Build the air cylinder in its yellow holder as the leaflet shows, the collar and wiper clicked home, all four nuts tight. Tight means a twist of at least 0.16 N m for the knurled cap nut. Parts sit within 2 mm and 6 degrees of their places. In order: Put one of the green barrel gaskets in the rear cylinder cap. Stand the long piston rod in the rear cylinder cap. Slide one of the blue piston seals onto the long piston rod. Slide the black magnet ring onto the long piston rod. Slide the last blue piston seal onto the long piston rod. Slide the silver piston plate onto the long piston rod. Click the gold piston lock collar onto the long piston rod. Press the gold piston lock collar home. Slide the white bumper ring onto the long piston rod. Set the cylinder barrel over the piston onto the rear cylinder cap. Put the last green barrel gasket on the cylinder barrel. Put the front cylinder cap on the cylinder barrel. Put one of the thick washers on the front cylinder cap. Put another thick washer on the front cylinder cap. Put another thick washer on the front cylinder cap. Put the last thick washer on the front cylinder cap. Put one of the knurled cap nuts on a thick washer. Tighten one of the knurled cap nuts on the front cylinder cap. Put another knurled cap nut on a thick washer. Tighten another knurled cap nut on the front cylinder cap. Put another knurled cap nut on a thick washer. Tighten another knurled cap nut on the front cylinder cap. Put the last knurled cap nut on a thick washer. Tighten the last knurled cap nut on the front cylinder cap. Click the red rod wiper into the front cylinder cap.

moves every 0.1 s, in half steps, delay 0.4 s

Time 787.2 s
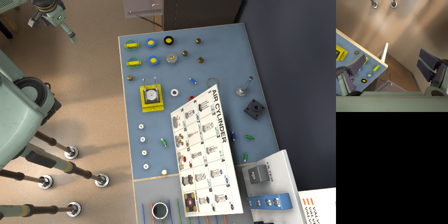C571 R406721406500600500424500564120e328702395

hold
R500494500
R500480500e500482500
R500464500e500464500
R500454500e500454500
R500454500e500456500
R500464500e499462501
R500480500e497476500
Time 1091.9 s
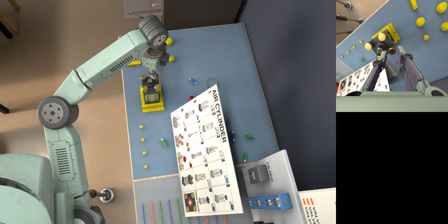C571 R494728369500600500512500599025e425691317

R500516500500500500488
R500500500500504500500
R500500500500508500500
R500500500
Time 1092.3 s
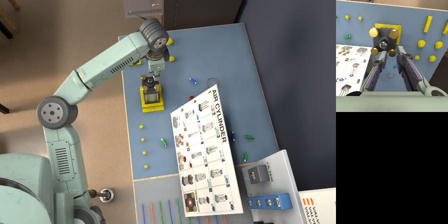C571 R494733369500600500478500598025e423692317

hold
R500500500500500500493
hold
hold
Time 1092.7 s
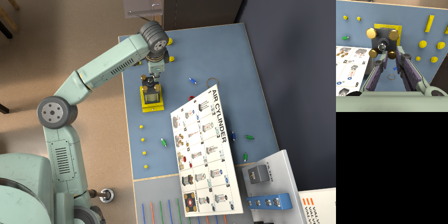C571 R494734369500600500481500598020e423693317

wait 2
R500500500500550500500
R500500500500598500500
R500500500501620499500
R500500500500622497500
R500500500499622499500
R500498500500624500500
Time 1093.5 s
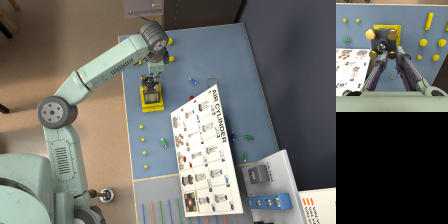C571 R494734369500600500515500599019e423694318

R500498500500624500500
R500498500501622499500
R500498500501624499500e499498499
R501498499500624500500
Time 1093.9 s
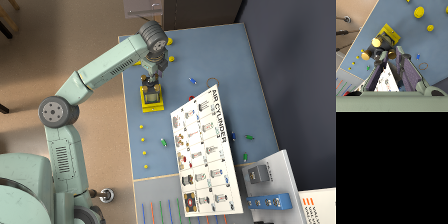C571 R494734369500600499580500560019e423697319

R501498499500624500500
R501498499500614500500
R501498499499574499500
R500498500499528499515
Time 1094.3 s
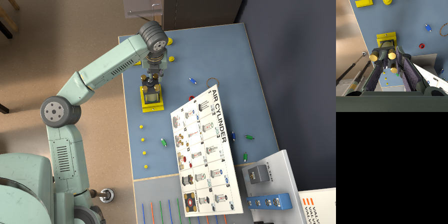C571 R494734370500600500594500465019e423698319

R501498499500504500505
R501498499500500500500
hold
R499500501500492500500
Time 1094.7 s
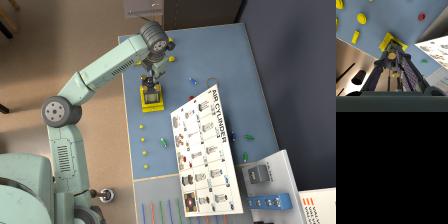C571 R494734370500600500562500422019e424700320

R499490501500450500500
R500476500500404500500
R500470500500380500500
R500472500500374500500
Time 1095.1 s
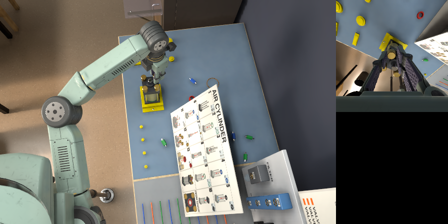C571 R494734369500600500563500422025e424700320

R500484500500376500500
R500492500500376500500
R499500499499376501500
R500500500500376500500e499490496
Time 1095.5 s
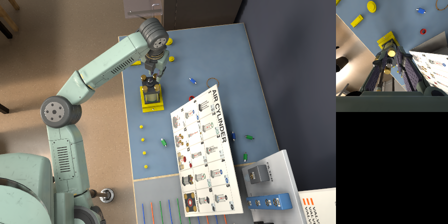C571 R494729370500600500597500477025e425695318

R500500500500376500500
R500500500500378500500e500500500
R500498500500374500500e503502503
R500504500500382500500
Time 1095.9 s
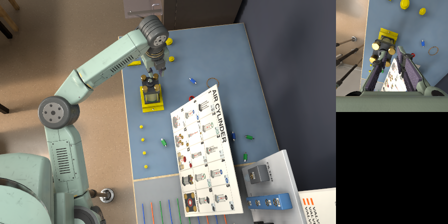C571 R494728369500600500578500563025e425691317

R500524500500426500500
R500544500e490520507
R500536500
R500514500499500499484
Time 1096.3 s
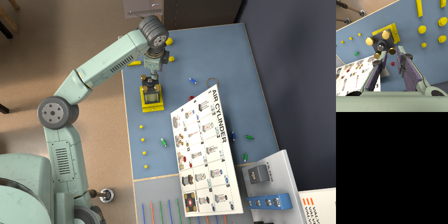C571 R494728369500600500501500600025e425690316

R499500499500504500500
R500498500500508500500
R500500500
hold
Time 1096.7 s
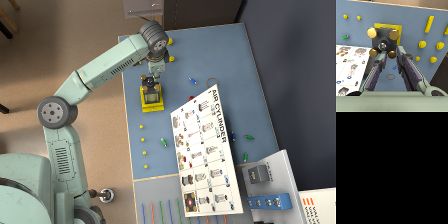C571 R494734369500600500478500598024e423693317

hold
R500500500500550500500
R500500500500598500500
R500500500500622500500
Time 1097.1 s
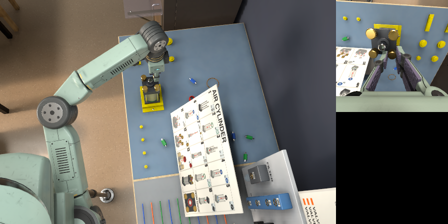C571 R494734369500600500482500598019e423693317

R500500500500622500500
R500500500500622500500
R500500500500624500500
R500500500499624499500
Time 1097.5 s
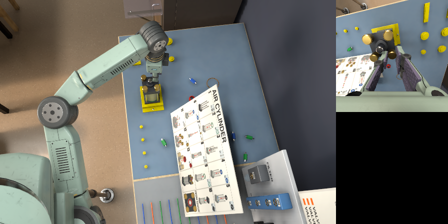C571 R494734369500600500537500593020e423696318

R500500500499624499500e500500500
R501500499501624499500
R501500499501624499500
R501500499500622500500
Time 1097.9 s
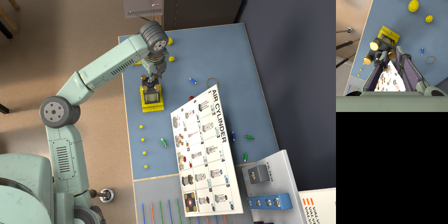C571 R494734370500600499595500531020e423699319

R501500499500616500500e500490497
R501500499500574500500
hold
R500500500499506499500
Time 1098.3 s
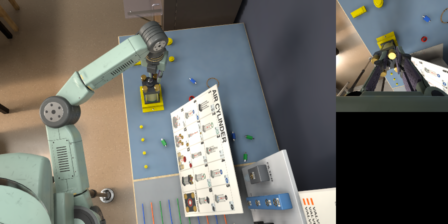C571 R494734370500600500584500446020e423699320

hold
hold
R501500499500500500515
R501500499500500500506
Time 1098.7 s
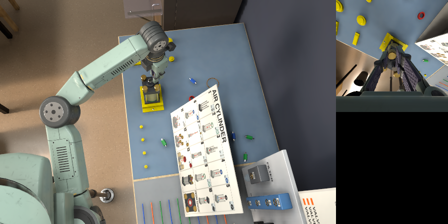C571 R494734370500600500562500421019e423698319

hold
hold
hold
hold
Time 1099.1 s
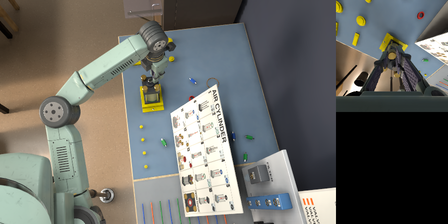C571 R494734369500600500561500421025e423698319

R500474500
R504454501500498500516
R530468510499492501500
R558506521496484504500
R581538529494478506500
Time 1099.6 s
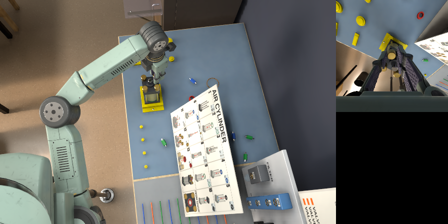C571 R494734369500600500562500421025e424697319

R586552532496474507500
R588562522496472507500
R589570509494472506500
R582572488496472504500
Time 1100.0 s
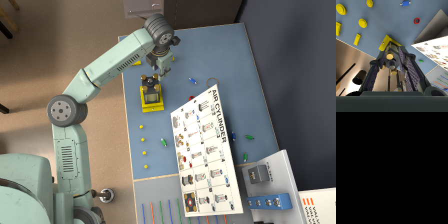C571 R504732373498600497569499428041e438696320

R575574470496470504500
R566574453496470504500
R555570445493472504500
R538560456496480501500
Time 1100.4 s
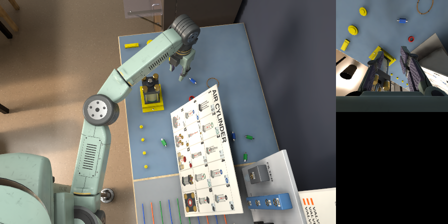C571 R522745375495599491582499443041e460703321

R520546474497490500500
R507526490
hold
R500500500500500500500
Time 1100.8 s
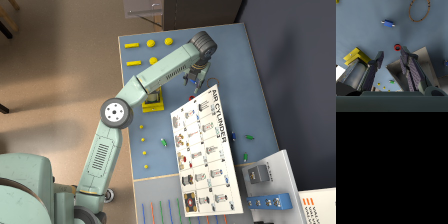C571 R533758366494599487591500459041e465710321

hold
hold
hold
R496522499
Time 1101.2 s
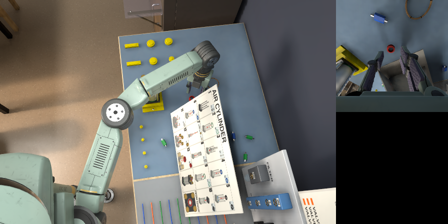C571 R535763364494599486592500461041e464712321

R491542494
R491552494
R496544493500500500476
R499526496
R499512499
